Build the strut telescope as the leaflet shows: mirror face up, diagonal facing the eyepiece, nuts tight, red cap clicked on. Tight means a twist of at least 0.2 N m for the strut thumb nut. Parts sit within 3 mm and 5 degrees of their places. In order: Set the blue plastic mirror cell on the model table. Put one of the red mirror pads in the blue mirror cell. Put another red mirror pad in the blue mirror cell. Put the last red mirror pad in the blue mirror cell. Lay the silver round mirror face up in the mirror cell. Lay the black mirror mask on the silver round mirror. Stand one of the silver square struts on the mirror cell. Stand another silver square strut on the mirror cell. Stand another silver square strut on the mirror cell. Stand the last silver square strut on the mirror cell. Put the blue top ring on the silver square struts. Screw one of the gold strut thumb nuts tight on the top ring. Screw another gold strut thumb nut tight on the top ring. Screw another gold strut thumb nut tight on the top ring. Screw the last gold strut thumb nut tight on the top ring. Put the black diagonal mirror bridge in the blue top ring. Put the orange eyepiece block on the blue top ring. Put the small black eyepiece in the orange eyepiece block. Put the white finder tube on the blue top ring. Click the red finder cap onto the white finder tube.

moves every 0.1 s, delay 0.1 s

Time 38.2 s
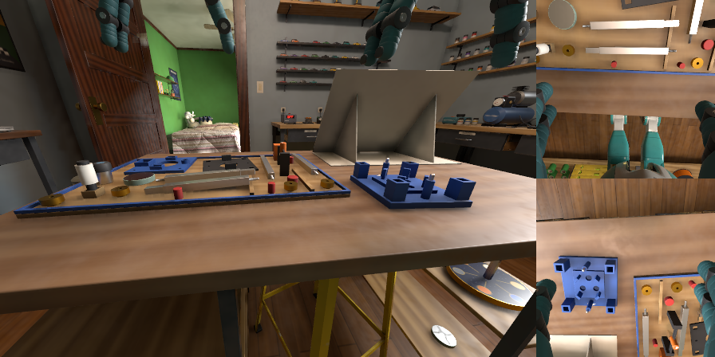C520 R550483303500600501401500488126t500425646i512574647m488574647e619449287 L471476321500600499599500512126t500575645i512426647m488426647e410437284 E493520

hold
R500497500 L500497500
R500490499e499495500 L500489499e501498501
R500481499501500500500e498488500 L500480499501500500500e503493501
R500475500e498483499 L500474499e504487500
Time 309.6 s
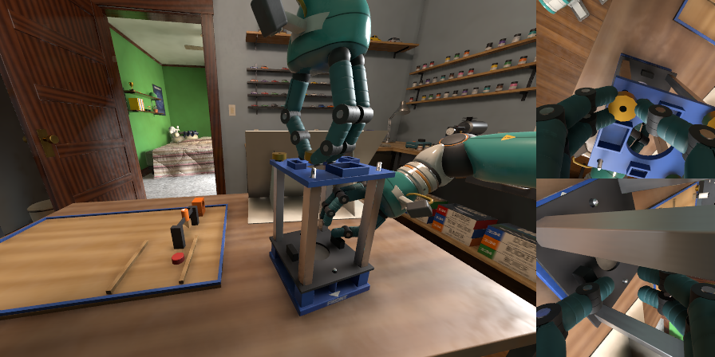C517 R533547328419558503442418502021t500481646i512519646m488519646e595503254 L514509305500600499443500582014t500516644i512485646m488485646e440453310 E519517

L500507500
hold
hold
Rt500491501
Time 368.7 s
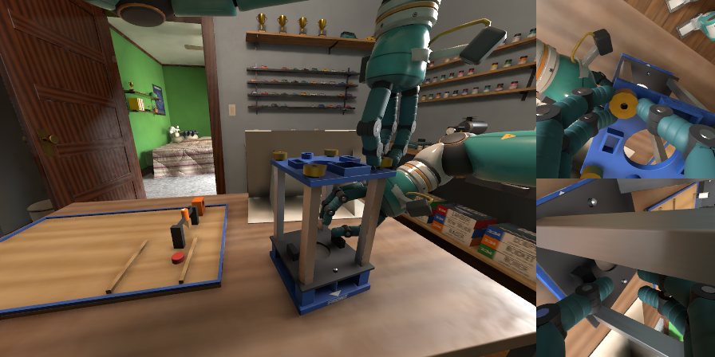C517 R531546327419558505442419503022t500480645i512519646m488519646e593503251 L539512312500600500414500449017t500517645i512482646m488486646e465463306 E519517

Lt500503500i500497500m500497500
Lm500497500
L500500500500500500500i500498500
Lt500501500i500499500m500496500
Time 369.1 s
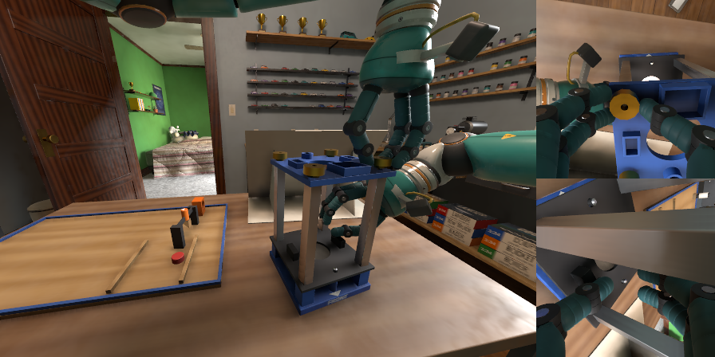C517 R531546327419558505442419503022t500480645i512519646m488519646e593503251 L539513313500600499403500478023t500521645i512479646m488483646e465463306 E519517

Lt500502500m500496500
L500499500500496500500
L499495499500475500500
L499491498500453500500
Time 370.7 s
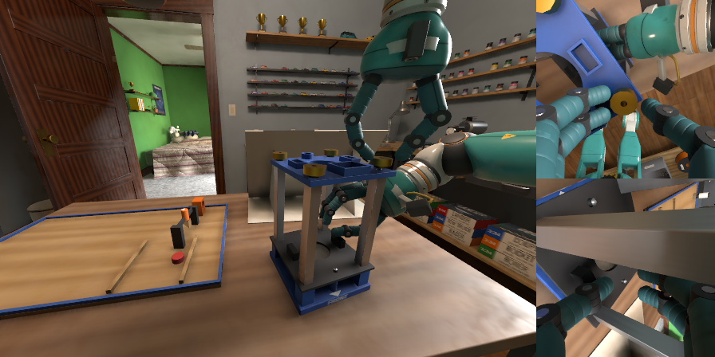C517 R531546327419558505442419503022t500480645i512519646m488519646e593503251 L540510312500600499598500478028t500523645i512478646m488478646e466459306 E519517

L500500502500440500500
L500500502500440500500
L499500501500440500500
L499500501500440500500
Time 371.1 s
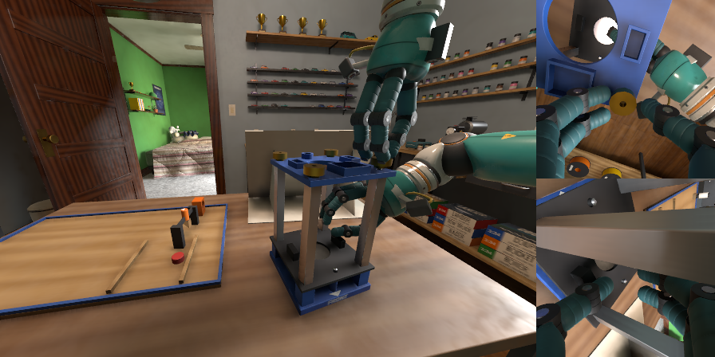C517 R531546327419558505442419503022t500480645i512519646m488519646e593503251 L540510313500600499578500562028t500523645i512478646m488478646e466458305 E519517

L499500501500441500500
L499500501500440500500
L499500500499441500500
L499501500499440500500
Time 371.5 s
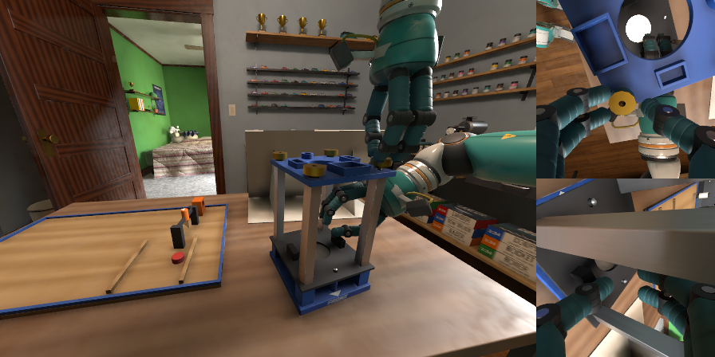C517 R531546327419558505442419503022t500480645i512519646m488519646e593503251 L539510313500600499501501600028t500523645i512478646m488478646e465456305 E519517

L498505500500440500500
L499508499500440500500
L499505499500441500500
L499502499500444500500t500496500i500503500m500503500
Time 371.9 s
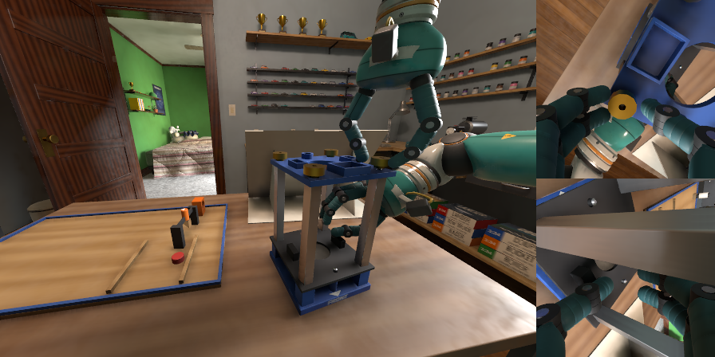C517 R531546327419558505442419503022t500480645i512519646m488519646e593503251 L539512313500600499423501563028t500523645i512478646m488478646e464455306 E519517

L500500499500465500500i500504500m500504500
L500501500500487500500t500496500
Lt500497500i500504500m500504500
L500500500t500493498i500505499m500505499
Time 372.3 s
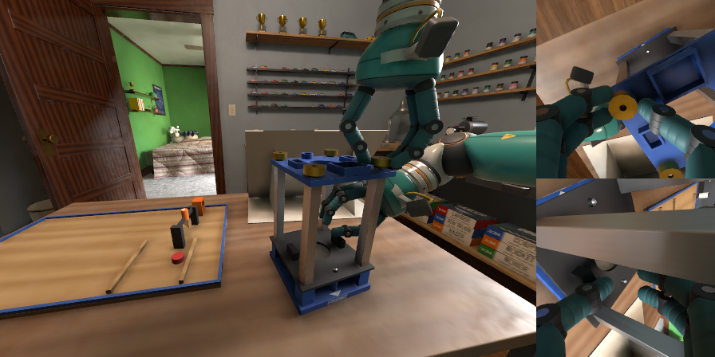C517 R531546327419558505442419503022t500480645i512519646m488519646e593503251 L538512312500600499403500525021t500519645i512481646m488481646e464454305 E519517

Lt500481492i500513495m500514495
L500500500500505500500t500473486i500520491m500520491
L500500501500525500500t500477488i500518492m500518492
L501500501500547500500t500478489i500518493m500518493
L501500501500557500500t500479490
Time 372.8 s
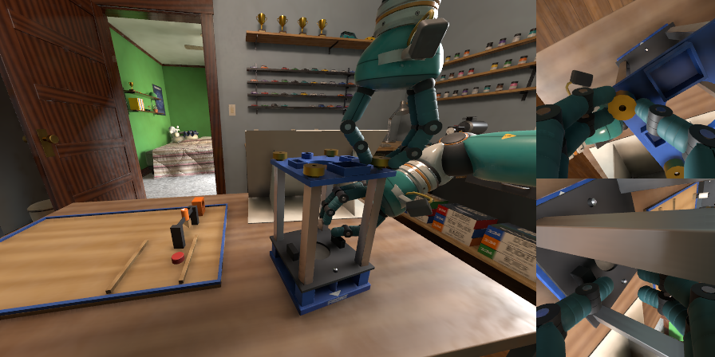C517 R531546327419558505442419503022t500480645i512519646m488519646e593503251 L538512313500600499409501541017t500517644i512483646m488483646e464455306 E519517

L501500501500559500500i500517494m500517494
L501500501500560500500
L501500500500560500500
L501500500500560500500t500480491i500517494
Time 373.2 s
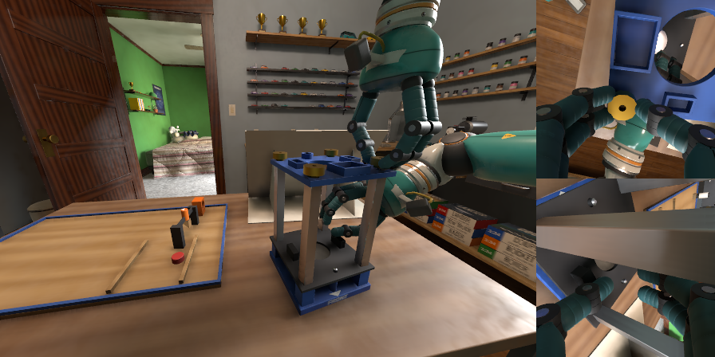C517 R531546327419558505442419503022t500480645i512519646m488519646e593503251 L539512313500600499472501596017t500516644i512483646m488483646e464457306 E519517

L501500500501560500500i500516494m500516494
L501500500501560500500t500481492
L501500499500560500500
L501500499500559500500
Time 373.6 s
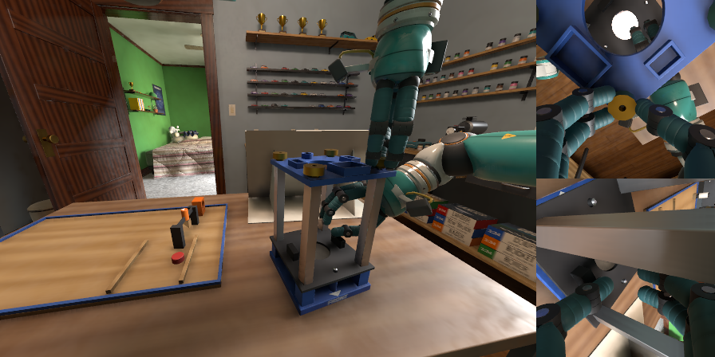C517 R531546327419558505442419503022t500480645i512519646m488519646e593503251 L539512313500600499558501582017t500517645i512483646m488483646e465459306 E519517

Rt500497501 L501500499501560500500t500482492i500515494m500515494
L500500499501560500500i500514495
L500500499500560500500m500514495
L500500499500559500500t500483493
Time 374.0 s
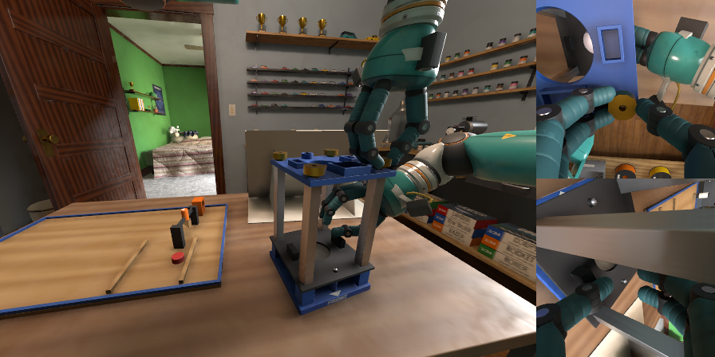C517 R531546327419558505442419503022t500480646i512519646m488519646e593503251 L540512312500600500600500507017t500517645i512483646m488483646e466460306 E519517

L500500499500559500500
L499500500500560500500
L499500500500560500500
L499500500500560500500
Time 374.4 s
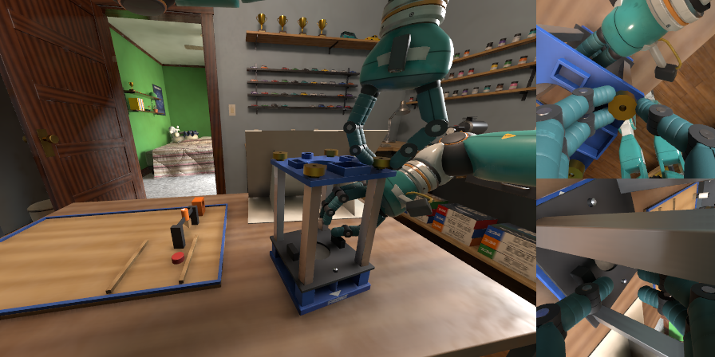C517 R531546327419558505442419503022t500480646i512519646m488519646e593503251 L539512312500600500568500427017t500517645i512483646m488483646e466461306 E519517

L499500500500560500500
L499500500500559500500
L499500501500559500500
L499500501500559500500i500513495m500513495
